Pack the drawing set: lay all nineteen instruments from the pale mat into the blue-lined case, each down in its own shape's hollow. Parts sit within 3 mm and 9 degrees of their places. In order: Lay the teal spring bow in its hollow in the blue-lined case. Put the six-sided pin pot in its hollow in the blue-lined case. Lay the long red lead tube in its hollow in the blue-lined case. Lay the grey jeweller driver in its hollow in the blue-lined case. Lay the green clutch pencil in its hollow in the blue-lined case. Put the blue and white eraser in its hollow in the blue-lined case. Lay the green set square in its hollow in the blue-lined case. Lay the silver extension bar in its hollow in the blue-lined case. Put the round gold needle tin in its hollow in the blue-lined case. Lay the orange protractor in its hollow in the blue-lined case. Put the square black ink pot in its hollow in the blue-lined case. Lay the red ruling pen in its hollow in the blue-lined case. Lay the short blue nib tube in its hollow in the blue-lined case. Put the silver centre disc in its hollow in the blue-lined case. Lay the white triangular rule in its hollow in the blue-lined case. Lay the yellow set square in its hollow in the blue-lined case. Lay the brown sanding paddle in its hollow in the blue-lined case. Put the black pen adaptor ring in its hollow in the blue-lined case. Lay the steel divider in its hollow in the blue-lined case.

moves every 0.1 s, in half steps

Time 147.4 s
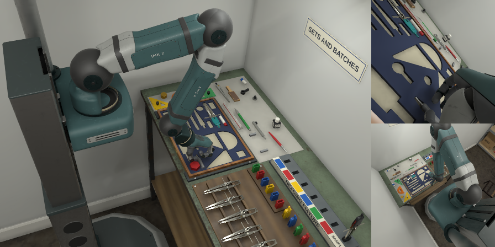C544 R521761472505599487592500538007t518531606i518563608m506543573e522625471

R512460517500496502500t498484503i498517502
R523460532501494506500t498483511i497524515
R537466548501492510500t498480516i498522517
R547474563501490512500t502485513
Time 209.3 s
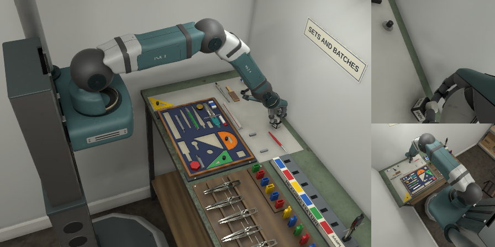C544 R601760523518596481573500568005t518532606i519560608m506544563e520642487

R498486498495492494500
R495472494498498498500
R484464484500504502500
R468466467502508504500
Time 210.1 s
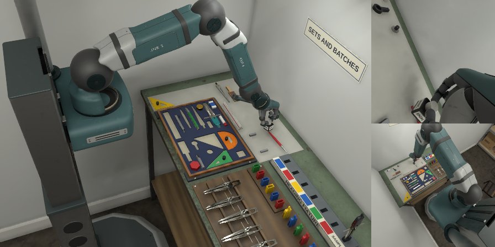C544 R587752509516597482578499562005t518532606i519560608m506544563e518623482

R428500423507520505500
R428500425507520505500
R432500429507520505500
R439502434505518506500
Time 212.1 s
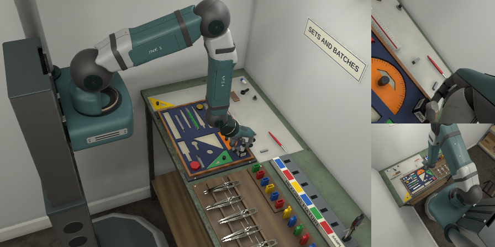C544 R560758481510599487591496541005t518532606i518560608m506545563e520619471

Rt500496500i500503500m500499500
Rt500495500i500505500
hold
Rt500499500i500504500m500500502
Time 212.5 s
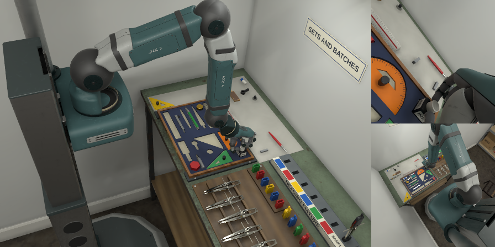C544 R560758481510599487591496541012t518528606i518565608m506544563e520619471

hold
Rm500500504
Ri499500500m500500506
Rm500500506
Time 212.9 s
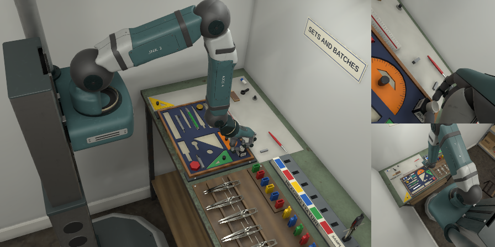C544 R560758481510599487591496541013t518528606i518567608m506544568e520619471

Rm500500506
Ri500499499
R500498500
R504484502502502500500i500499500m500500501
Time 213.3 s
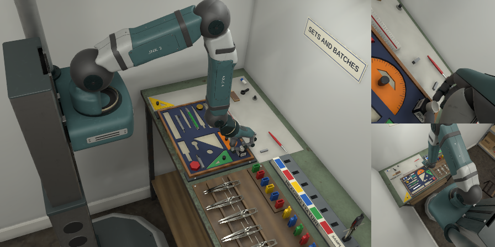C544 R560758481510599487591496541012t518528606i517566607m506544573e520619471

R511472505t500502500i500499500
R528474513502502502500i500498499
R548482521504504504500t500503500i500497500
R567492529507506505500t500501500i500498500
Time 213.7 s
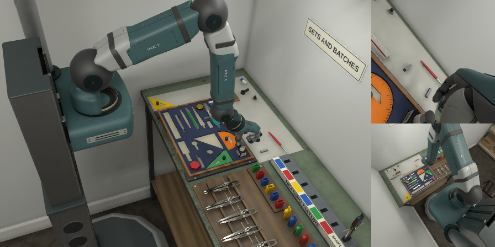C544 R566753484508599489592497538009t518530606i518565607m506543574e518615471

R580498536509508505500t500503499i501497499m500500497
R587500539509508505500t500499500i500499500m500500501
R587500539509508505500t500501499i500497499m500500499
R580504536509508505500t500499500i500500501m500500502
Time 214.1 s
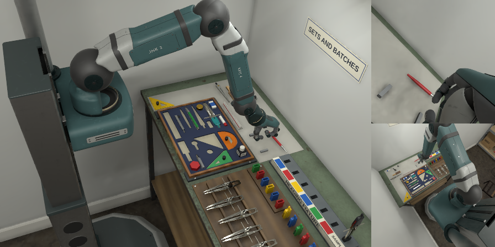C544 R584753493503600494595499533007t518531606i518562607m507543573e520621473

R574510532508508503500t500500501
R559520528506506501500
R543530522504504502500
R525536511
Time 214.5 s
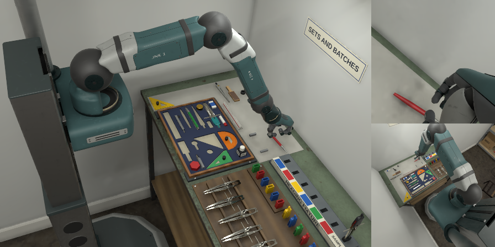C544 R597757499500600499596501528007t518531607i518563608m507543574e522631475

R510534503
R502520500
hold
hold
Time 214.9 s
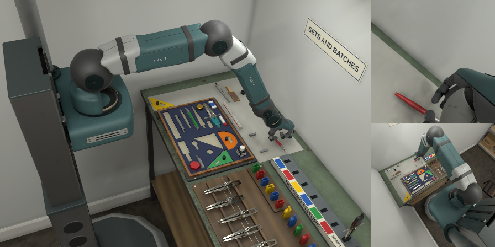C544 R598762499500600499596500528007t518531607i518563608m507543574e523637475

R498510498
R498518498502502500500
R500520500
R500518500
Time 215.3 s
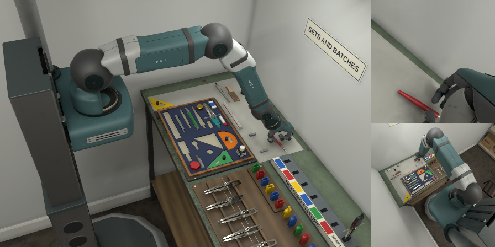C544 R598765499500600500596500527007t518531607i518563608m507543574e524639475

R498516500
R500512500t500505500i500495500
hold
Ri500495500
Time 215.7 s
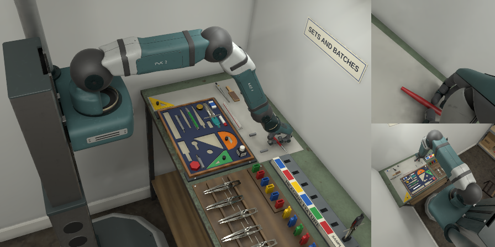C544 R598768499500600500596500527002t518534607i518559608m507543574e524642476

Ri501495500
Rt500502500i501495500
Rt500498499i500499499
Rt500502497i500497497m500500498
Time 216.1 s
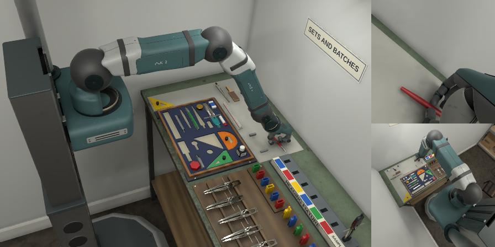C544 R598767499500600500596500527000t518535607i519556609m507543574e524641476

Rt501505496i501495496m500500497
R500498500m500500497
R500484500t501506497i501494497m500500497
R498470500498498500500t500506498m500500497
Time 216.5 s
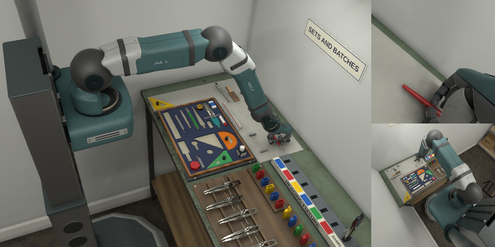C544 R598766499500600500596500527000t518536605i519555607m507544571e524640476

R490456503494492505500m500500497
R477450508487484509500i501493497m500500497
R459448516479468514500m500500497
R440454524470454521500
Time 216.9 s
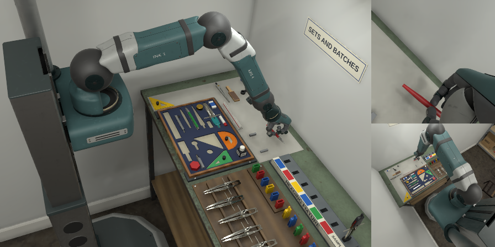C544 R593756501495599490592508539000t518536606i519555608m507544567e521629477

R429464530467442526500m500500497
R421474532465434530500
R419484535467430532500
R419492535471428531500m500501498
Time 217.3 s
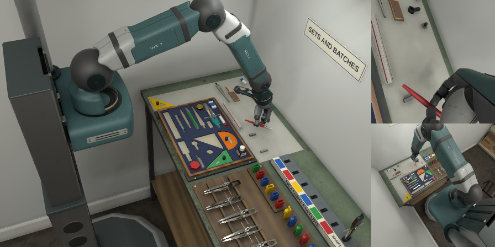C544 R576750506488591461561538570000t518536606i519555608m507544564e517621483

R419498535473428531500
R417500533475428533500
R417502533479426534500
R419502533481426534500
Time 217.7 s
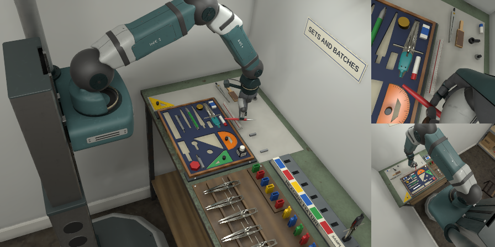C544 R558749512496580440507560580000t518536606i519555608m507545563e513622492

R421502530484426536500
R421502530486426538500
R421502529488428537500
R421502529490428539500
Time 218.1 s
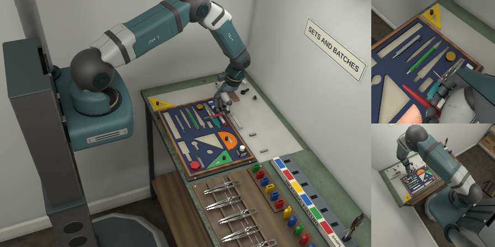C544 R542749518511574434450561561000t518536606i519555608m507545563e507626502

R422502526492428541500
R422502526492430543500
R424502526495432545500
R426500524495436545500
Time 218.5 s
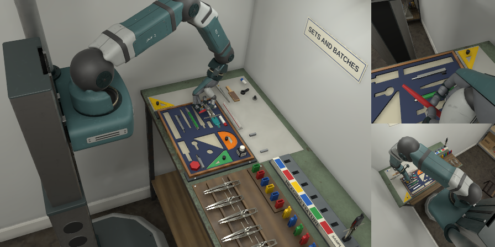C544 R525749524522576439411541519000t518536606i519555608m507545563e500631513

R430502521495440545500
R438502521496446543500
R446508518496456539500
R453514515497464532500t500505498i501493495
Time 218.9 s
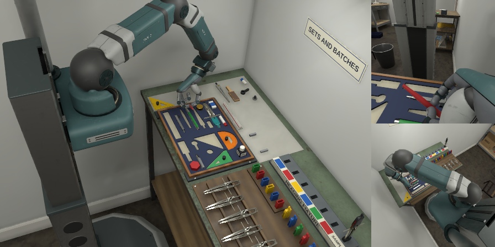C544 R510750529521581445403511479000t518536606i519555608m507545563e493639521

R471524509498476522500
R486528503499488512500
R496520500
hold
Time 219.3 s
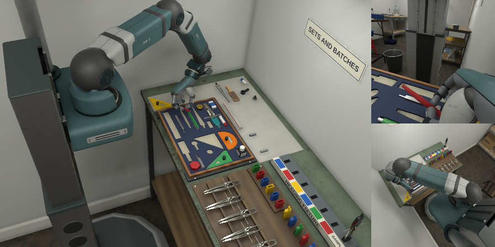C544 R506755531518583447405500468000t518536606i519555608m507545563e490646524

hold
hold
R502502496502500500500t500504499
R503504494i501494496
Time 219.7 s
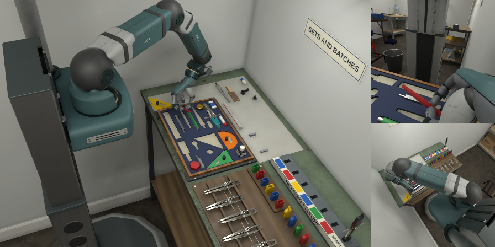C544 R506755530518583447405500468000t518536606i519555608m507545563e490646523

R504510496502500500500t500503499
R502516498i501495497
R502518498
R502518496502500502500
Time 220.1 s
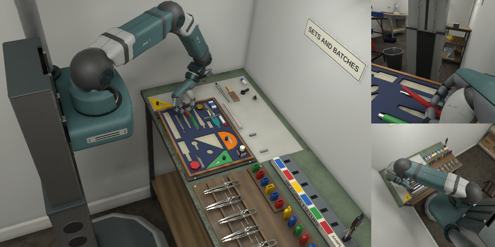C544 R506758530518583448405500468000t518535606i519555608m507545563e491648523

R501518494
R501518494
R502516496502500500500
R500512498t500502499i501497498
